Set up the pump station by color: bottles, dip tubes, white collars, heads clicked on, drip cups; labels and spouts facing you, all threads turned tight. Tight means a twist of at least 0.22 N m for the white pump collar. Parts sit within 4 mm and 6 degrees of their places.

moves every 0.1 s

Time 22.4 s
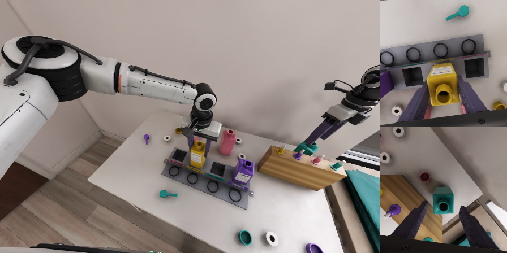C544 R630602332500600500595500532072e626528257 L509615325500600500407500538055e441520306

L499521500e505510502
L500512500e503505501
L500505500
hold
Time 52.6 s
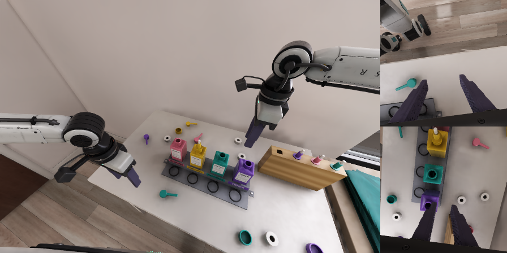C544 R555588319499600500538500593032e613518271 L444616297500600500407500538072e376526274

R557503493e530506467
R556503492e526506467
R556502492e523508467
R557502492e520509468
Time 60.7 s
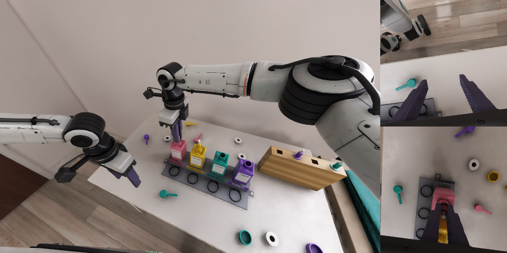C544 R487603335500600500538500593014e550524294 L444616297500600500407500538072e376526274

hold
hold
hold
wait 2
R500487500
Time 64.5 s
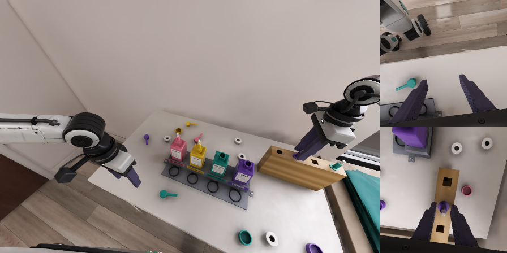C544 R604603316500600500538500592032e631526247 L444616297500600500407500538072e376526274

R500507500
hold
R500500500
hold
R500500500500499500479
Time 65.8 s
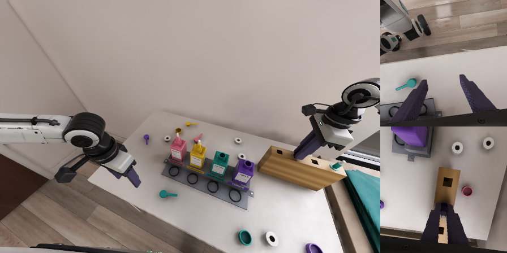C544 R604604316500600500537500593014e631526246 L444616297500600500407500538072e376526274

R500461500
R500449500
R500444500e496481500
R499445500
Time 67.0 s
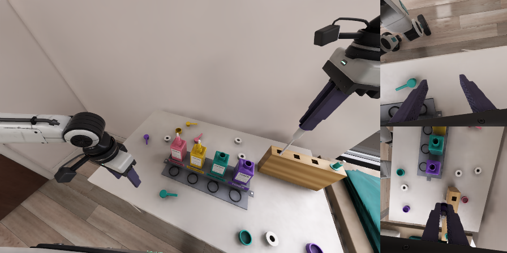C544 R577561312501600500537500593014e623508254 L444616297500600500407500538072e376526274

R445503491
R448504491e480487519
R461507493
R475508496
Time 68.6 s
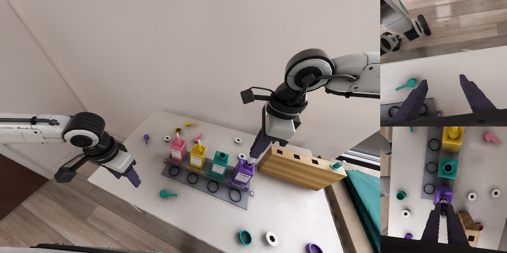C544 R553591307500600500538500593014e615513267 L444616297500600500407500538072e376526274

R500533500
R500524500
R500515500
R500507500
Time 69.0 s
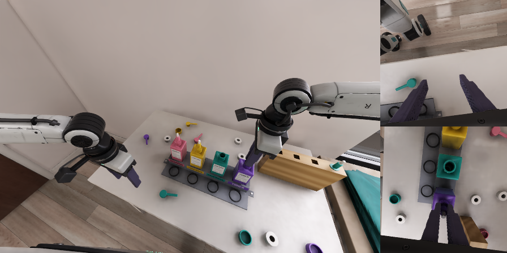C544 R553603308500600500538500593014e615518269 L444616297500600500407500538072e376526274

hold
hold
R500501500500500500518
hold
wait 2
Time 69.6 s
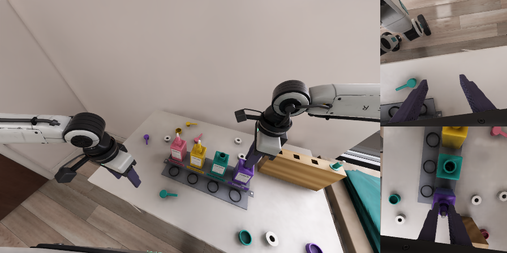C544 R553603308500600500538500593030e615518269 L444616297500600500407500538072e376526274

hold
hold
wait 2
R500488500
R501476500
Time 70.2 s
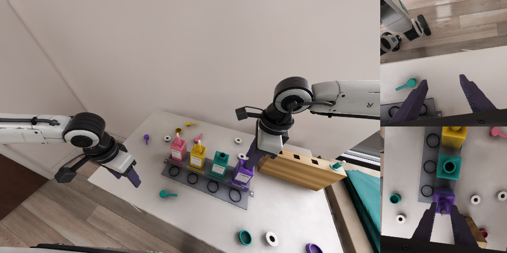C544 R553600308500600500538500593032e615518268 L444616297500600500407500538072e376526274

R505469500
R513467500
R529475499e515495478
R545487499e522503470
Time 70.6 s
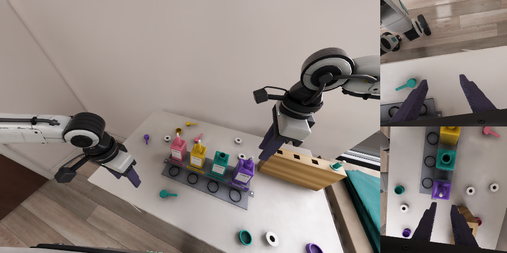C544 R563587307500600500538500593032e620514262 L444616297500600500407500538072e376526274

R553497498e524509466
R555502498e522512466
R555504498e519514468
R555504498e515513471
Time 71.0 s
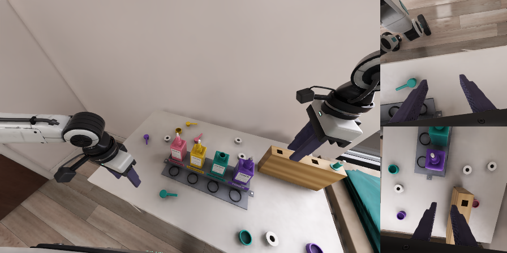C544 R587588306499600500538500593032e630519246 L444616297500600500407500538072e376526274

R555504498
R555503499
R555503499
R554503499
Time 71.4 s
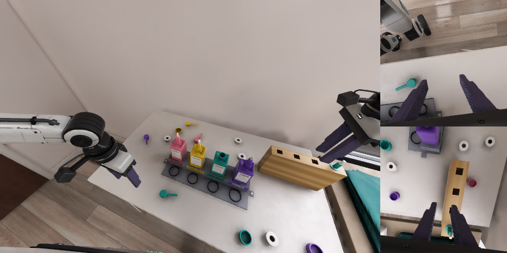C544 R612590306499600500538500593032e634525235 L444616297500600500407500538072e376526274

R553504498
R551505498
R538507499
R524508500
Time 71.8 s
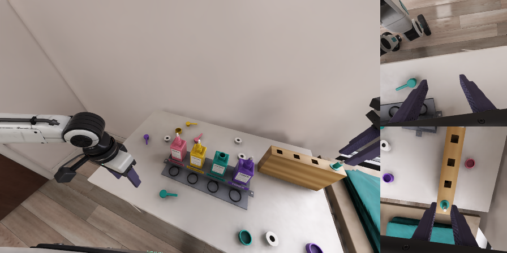C544 R630592305499600500538500593032e636528230 L444616297500600500407500538072e376526274

R511505500
hold
hold
hold
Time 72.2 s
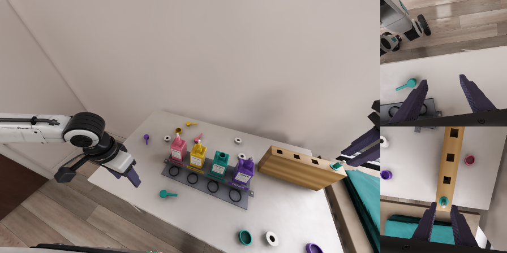C544 R633593305500600500538500593032e636529229 L444616297500600500407500538072e376526274

R500507501
R500515501
R500522500
R499525500e500502500
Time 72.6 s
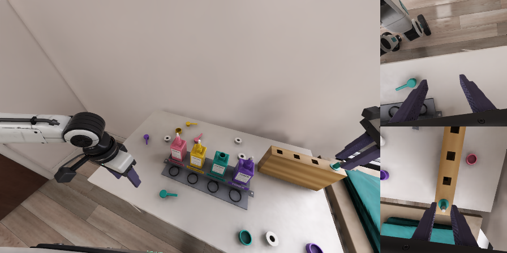C544 R632599305500600500538500593032e636530230 L444616297500600500407500538072e376526274

R500521500e500501501
R500514501e500501500
R500507500e500501501
R500502500e500500499
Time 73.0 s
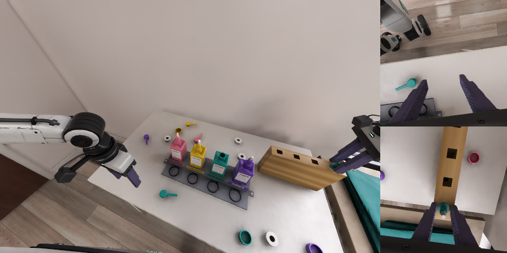C544 R632606305500600500538500593032e636530230 L444616297500600500407500538072e376526274

hold
hold
R500500500500500500479
hold
hold
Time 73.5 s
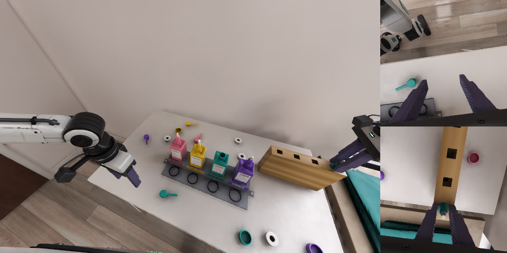C544 R632606305500600500538500593016e636530230 L444616297500600500407500538072e376526274

hold
R500498500 L501500502
R500487500 L504502512500498500500
R500472500500500500496 L508504524500495500500
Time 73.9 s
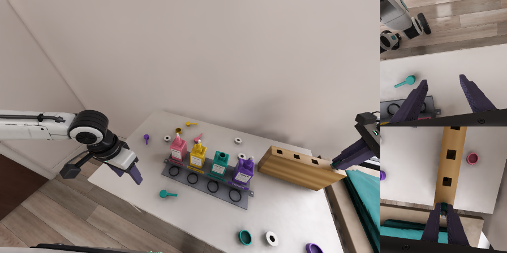C544 R632603305500600500538500593014e636530230 L445616300500600500407500537072e377525276

R500456500 L512507539500492500500
R500445500 L516509550500489500497
R500440501 L518511555500488500500e532502532
R499441500 L518512556501488500500e534504530
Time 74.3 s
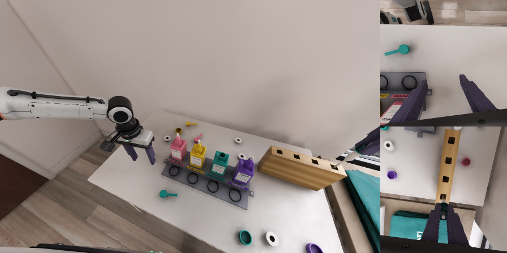C544 R632577305500600501538499593014e635526230 L452621323500600499402500520069e389526288

R495446500 L517513555501488500500e535507527
R487455501e494481511 L517515555501489500492e536511525
R469470504e494482512 L518516556501489500500e540515522
R451484506e494487513 L517516555501489500495e543518520
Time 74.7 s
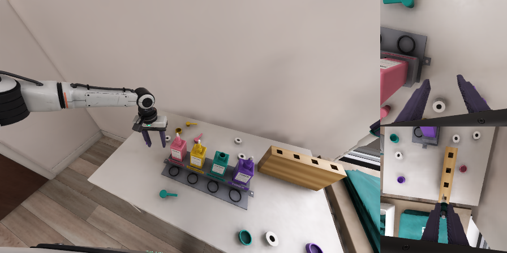C544 R622560306500600500538500593014e633518235 L461628347500600499400500502056e407531300

R446495506e493488515 L515516551502489500500e542521517
R448500506 L514516547502490500500e544522513
R446502506 L512516538501492500500
R442503506 L508515527501495500500
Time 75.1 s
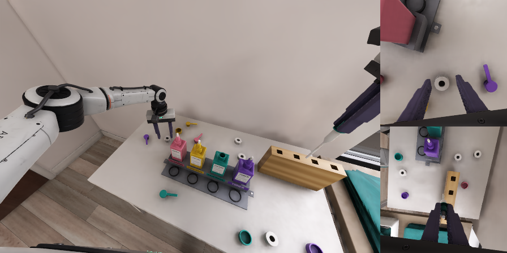C544 R598560309501600500538500593014e629513242 L467635366500600498401500488056e427541306

R439503507 L503511516502497500500
R439502507 L501505507
R439502507e478483528
R439502507e474482529
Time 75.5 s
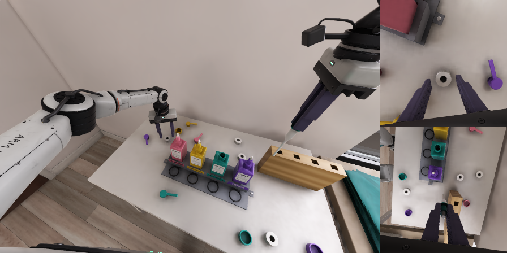C544 R571561312501600500538500593014e621507255 L467637368500600500401500487056e432545307

R439501507e471485530
R439502507e467487530
R440502507e464488529
R440502507e461490528
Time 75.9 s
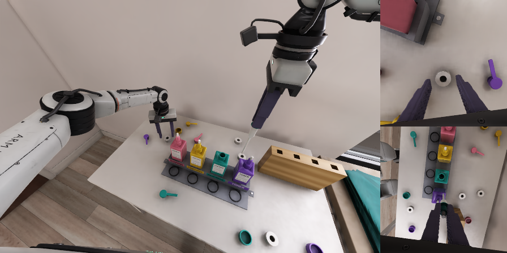C544 R544561315501600500538500593014e606500268 L467637368500600500401500487056e432545307

R450505506e466494523
R466509504
R482508502
hold
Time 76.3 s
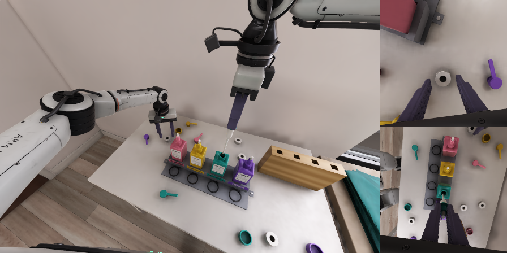C544 R531564316500600500538500593014e595499276 L467637368500600500401500487056e432545307

hold
hold
R500500500
R500503500
R501514500
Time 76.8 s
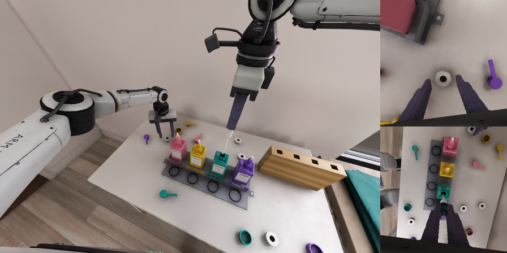C544 R531565316500600500538500593014e595499276 L467637368500600500401500487056e432545307

R501527500
R501540500
R501549501
R500549500e501518508
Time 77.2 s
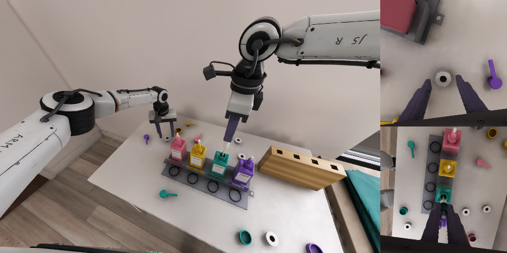C544 R531582316500600500538500593014e596506280 L467637368500600500401500487056e432545307

R500544500e499515507 L500502500
R500538500 L500508499
R500533500 L501515498
R500524500 L501517499
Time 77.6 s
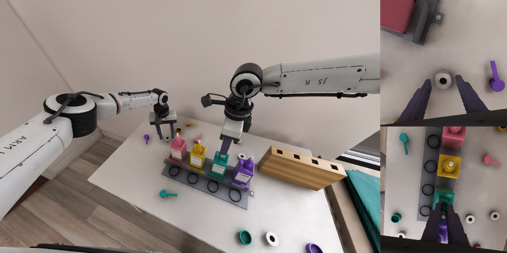C544 R531598316500600500538500593014e596513283 L467640368500600500401500487056e433547307

R500514500 L500514500
R500506500 L500507500
hold
hold
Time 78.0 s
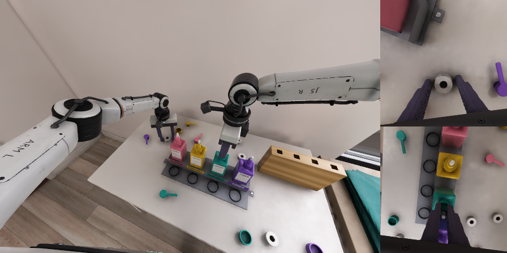C544 R531603316500600500538500593014e596515283 L468644368500600500401500487056e434549306

hold
R500501500500500500518 L499500500500500500478
hold
hold
hold
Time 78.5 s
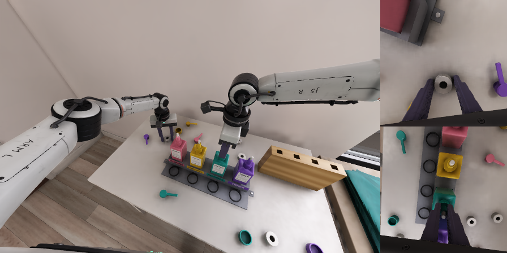C544 R531603316500600500538500593015e596515283 L467644368500600500401500487045e434549306

R500500500
hold
R500497500 L500497500500500500497
R500487500 L500487500
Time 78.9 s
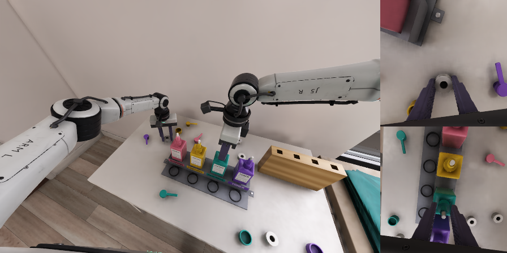C544 R531603316500600500538500593032e596514283 L467644368500600500401500487036e434549306

R501476501 L501473499500498500500
R505471503500499500500 L502458497500495500500e487470502
R512475507500497500508 L504447493499491500500e485464500
R526490515500494500500 L507444488499485500500e484463497
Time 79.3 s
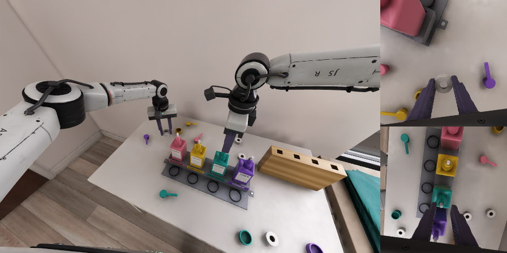C544 R534592318500600500536500593032e598510280 L468627366500600500402500479036e428537307

R538505523500492500514 L510446484500479500500e486463496
R543517526499491500500 L513449478499472500500
R543526525500491500518 L516452473499465500500
R539534522500492499500 L518458470499460499500
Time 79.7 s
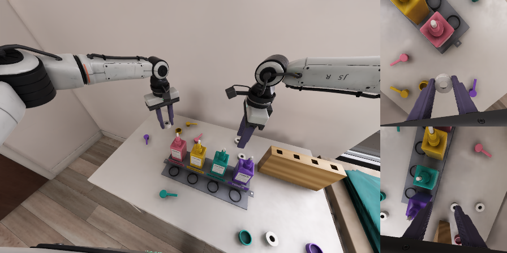C544 R549596327499600499525501597050e606517277 L473606359500600501415500447036e422522304

R533540520501493499503 L520463468499457499500e497470492
R527546517501494500500 L520468467499456500500e502470492
R521550513501495500500 L520473467499457500500e503474492
R514553509 L518482470499459500500
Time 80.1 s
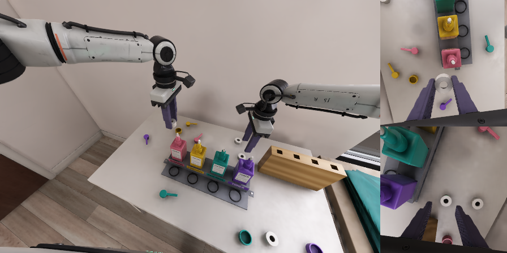C544 R565618336500600499514501599053e607528279 L482589343500600501472500404036e421509301

R508551505501498500500e493524508 L516492474499464500500
R503540502 L511505483499477499500
R501526501 L505513492500489499500
R500512501 L501510497
